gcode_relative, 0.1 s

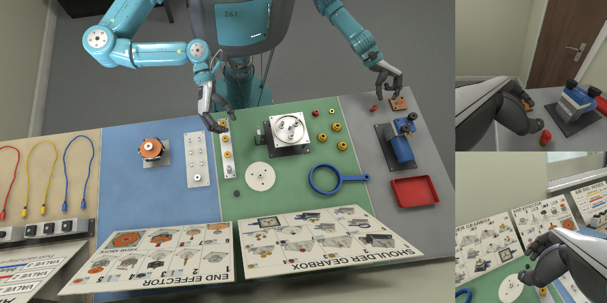R 537 -101 1041, 53 62 -57, 76 -65 0, 32, tips 15 23 124, 24 70 125, 6 70 125. L 433 512 882, 82 -8 -57, -10 -100 0, 18, tips 15 -24 124, 15 -71 126, 6 -44 74. Base. Camera 873 -107 1734, -33 -1 -94, 11 99 -5

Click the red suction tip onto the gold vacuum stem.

T1 G91 G1 X0.0 Y0.0 Z0.0 A0.0 B0.0 C0.0 S31.3
T2 G91 G1 X0.6 Y-6.2 Z-4.1 A0.0 B0.0 C0.0 S18.4
